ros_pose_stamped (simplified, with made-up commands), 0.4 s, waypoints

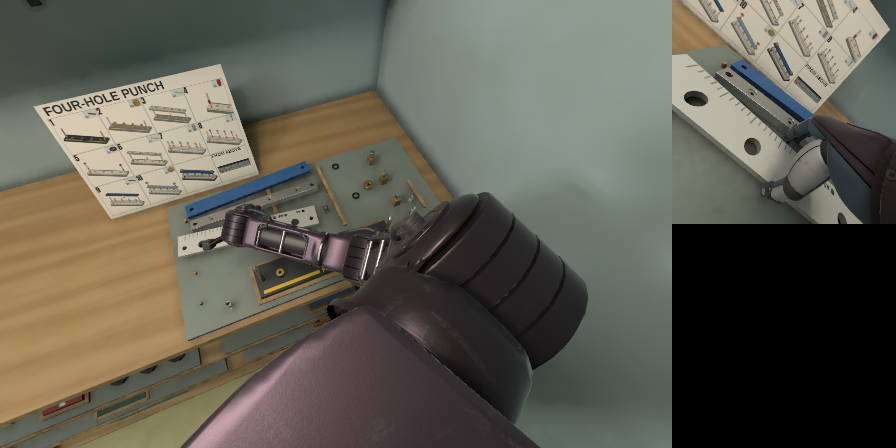R 511 -180 34, 0 0 -100, 85 -53 0, 55, tips 13 8 105, 19 77 107, 5 74 105, -8 33 50, -18 34 45. Base. Head -48 60. Camera 95 -52 719, 33 -37 -87, -75 -67 0
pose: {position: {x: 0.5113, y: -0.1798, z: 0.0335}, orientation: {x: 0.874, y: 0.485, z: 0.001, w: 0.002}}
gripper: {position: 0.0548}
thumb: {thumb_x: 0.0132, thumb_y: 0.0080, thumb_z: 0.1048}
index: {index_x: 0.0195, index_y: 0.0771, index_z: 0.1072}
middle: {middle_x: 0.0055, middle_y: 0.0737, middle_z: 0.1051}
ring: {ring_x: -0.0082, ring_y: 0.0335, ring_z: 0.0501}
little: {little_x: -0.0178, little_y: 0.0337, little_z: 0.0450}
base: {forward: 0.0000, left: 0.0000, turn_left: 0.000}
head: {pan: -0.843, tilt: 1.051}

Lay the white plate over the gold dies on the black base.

pose: {position: {x: 0.5113, y: -0.1797, z: 0.0397}, orientation: {x: 0.874, y: 0.485, z: 0.001, w: 0.002}}
gripper: {position: 0.0403}
thumb: {thumb_x: 0.0135, thumb_y: 0.0191, thumb_z: 0.1042}
index: {index_x: 0.0196, index_y: 0.0778, index_z: 0.1072}
middle: {middle_x: 0.0054, middle_y: 0.0620, middle_z: 0.1032}
ring: {ring_x: -0.0083, ring_y: 0.0340, ring_z: 0.0490}
little: {little_x: -0.0178, little_y: 0.0336, little_z: 0.0433}
head: {pan: -0.841, tilt: 1.050}
